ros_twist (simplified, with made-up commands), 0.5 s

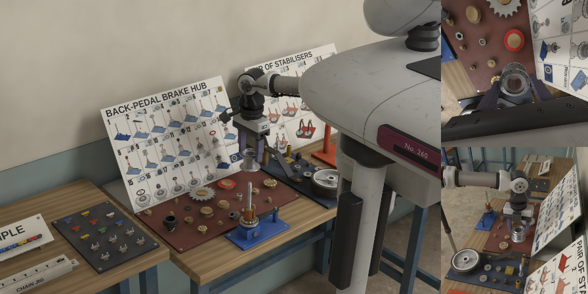R 824 -150 95, 0 0 -100, 100 9 0, 62. Camera -443 791 948, 74 -49 -47, -55 -84 1

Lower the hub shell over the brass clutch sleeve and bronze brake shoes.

twist: {linear: {x: -0.152, y: 0.110, z: 0.135}, angular: {x: 0.00, y: 0.00, z: 0.00}}
gripper: {position: 0.053}
